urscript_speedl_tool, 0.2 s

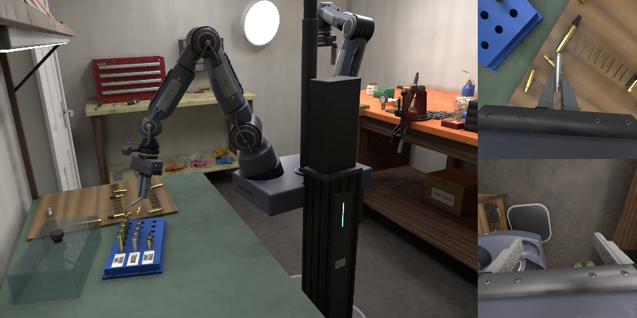R 378 139 1770, 0 100 0, 88 0 48, 110. L -331 483 1131, -19 96 -21, -75 0 66, 10. Base. Camera 547, -1 31 95, 100 4 0

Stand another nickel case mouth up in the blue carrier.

speedl(in_tool([0.000, 0.000, 0.000, 0.00, 0.00, 0.00]), a=5) # right
rq_move(0) # right
speedl(in_tool([0.046, -0.076, -0.040, 0.25, -0.76, -1.37]), a=5) # left
rq_move(255) # left
set_base([0.000, 0.000, 0.00])
